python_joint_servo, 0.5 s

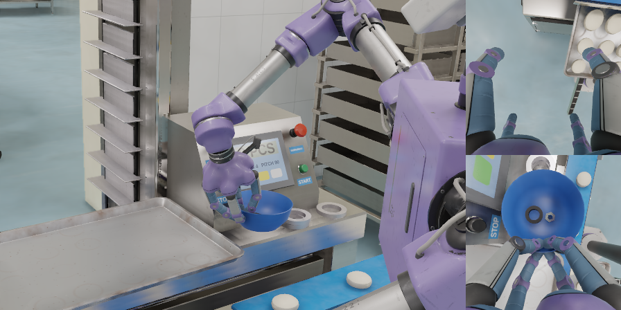R joints -30 123 117 -107 84 95, 382 -527 95, -25 -31 -92, -13 95 -28, 3, tips 0 -11 178, 11 -1 178, -1 12 178, -12 1 177. L joints 49 0 55 48 -131 138, 736 258 12, 0 0 -100, 0 -100 0, 195, tips 0 110 179, 110 0 179, 0 -110 179, -110 0 179. Camera 301 935 766, 7 -94 -33, -99 -9 5
right.servo_j([-0.528, 2.152, 2.038, -1.876, 1.467, 1.663])
right.gripper.move(0.003)
right.move_thumb(0.000, -0.011, 0.178)
right.move_index(0.011, -0.001, 0.178)
right.move_middle(-0.001, 0.012, 0.178)
right.move_ring(-0.012, 0.001, 0.177)
left.servo_j([0.850, 0.000, 0.964, 0.830, -2.284, 2.401])
left.gripper.move(0.195)
left.move_thumb(0.000, 0.110, 0.179)
left.move_index(0.110, 0.000, 0.179)
left.move_middle(0.000, -0.110, 0.179)
left.move_ring(-0.110, 0.000, 0.179)

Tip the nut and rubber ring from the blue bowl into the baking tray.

right.servo_j([-0.501, 2.198, 2.029, -1.765, 1.409, 1.652])
right.gripper.move(0.000)
right.move_thumb(0.000, 0.010, 0.163)
right.move_index(-0.020, 0.002, 0.154)
right.move_middle(0.002, -0.018, 0.156)
right.move_ring(0.015, -0.005, 0.157)
